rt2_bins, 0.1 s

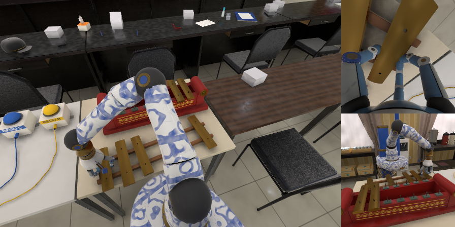R 430 195 33, -1 1 -100, 25 97 0, 29, tips 0 -48 146, 6 8 142, -6 8 142. Base. Camera 4 105 753, 53 -39 -75, -59 -81 0

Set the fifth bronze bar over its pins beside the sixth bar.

0 128 128 140 128 128 128 229 128 128 128 129 127 128 128 128 128 128 128 128
